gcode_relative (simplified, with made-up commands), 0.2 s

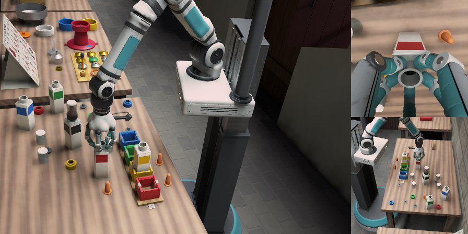R 466 259 159, 0 0 -100, 72 70 0, 28, tips 0 -21 147, 21 -6 147, 13 19 147, -14 19 147, -20 -7 147. Base. Camera 395 1407 1093, -14 -81 -56, -99 9 11

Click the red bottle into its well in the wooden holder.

G91 G1 X-0.6 Y2.3 Z25.7 A-0.2 B-0.4 C1.0 S12.6
M100 (thumb) 0.0 6.7 -4.6
M100 (index) -7.6 2.3 -7.3
M100 (middle) -5.5 -7.6 -7.5
M100 (ring) 5.1 -7.3 -7.9
M100 (little) 8.2 3.0 -7.9
